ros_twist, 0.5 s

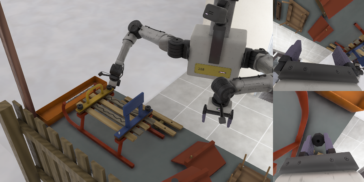R 119 -657 84, 6 -27 -96, -98 -21 0, 32. L 599 63 436, 0 0 -100, 0 -100 0, 94. Base. Camera 1547 32 1298, -74 -26 -62, -32 95 -2

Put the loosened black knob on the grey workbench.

right_twist: {linear: {x: -0.007, y: -0.013, z: -0.111}, angular: {x: 0.00, y: 0.00, z: 0.08}}
right_gripper: {position: 0.023}
left_twist: {linear: {x: 0.000, y: 0.000, z: 0.000}, angular: {x: 0.00, y: 0.00, z: 0.00}}
left_gripper: {position: 0.094}
cmd_vel: {linear: {x: 0.000, y: 0.000}, angular: {z: 0.000}}
